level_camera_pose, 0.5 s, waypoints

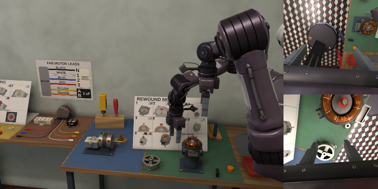R 165 639 1130, 0 100 0, 33 0 -95, 61. L 235 380 901, 0 100 0, 19 0 98, 110. Base. Camera 1606, 0 35 94, 100 0 0
R541660532500600500533500405061 L559595475500600500519500598110 B500500500

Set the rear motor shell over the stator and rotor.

R512684533500600500482500402105
